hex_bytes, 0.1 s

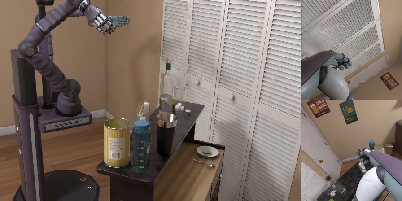R -191 248 1776, 75 59 31, 28 14 -95, 114, tips 15 -48 120, 21 134 124, 4 134 123, -13 134 119, -31 134 100. L -205 285 2325, 46 -10 -88, -89 4 -46, 114, tips 15 24 137, 21 -109 141, 4 -109 141, -13 -110 136, -28 -111 118. Camera 742, 2 35 94, 100 -5 0

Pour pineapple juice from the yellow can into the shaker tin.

8059ED7F175886889D000800800800800800800800800800800800800800800800800800800800800800000800800800800800800800800800800800800800800800
